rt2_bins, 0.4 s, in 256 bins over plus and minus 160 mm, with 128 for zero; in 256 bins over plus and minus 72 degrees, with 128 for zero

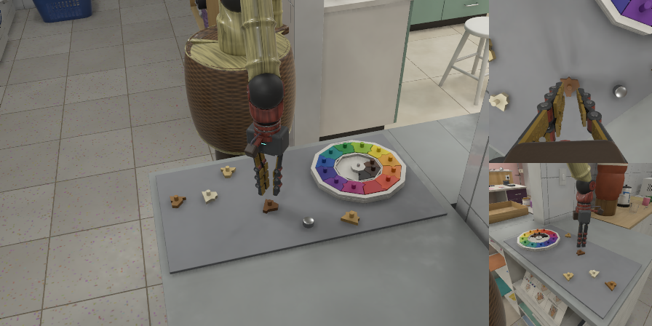R 549 -293 81, 0 1 -100, 89 46 1, 22. Base. Camera 1354 -893 922, -67 44 -60, 58 81 -6

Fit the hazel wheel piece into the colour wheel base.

0 128 124 118 129 128 132 212 128 128 128
